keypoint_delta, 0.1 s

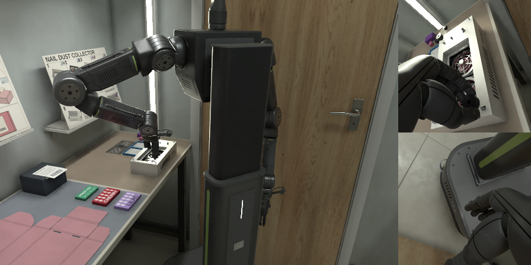R 343 889 1196, 29 82 49, -43 57 -70, 81, tips 13 -10 103, 18 89 104, 3 90 105, -11 90 102, -24 88 86. L -175 541 1123, 1 100 -2, 10 -2 -100, 13, tips 13 -25 105, 20 -51 106, 5 -50 105, -8 -36 47, -18 -35 43. Base. Camera 1400, 1 36 93, 100 -2 0

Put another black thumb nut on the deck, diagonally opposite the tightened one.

R500500500500500500500500500t500500500 L497504500505501512507500488t502488497i499508498m500504499r500500500l500500500
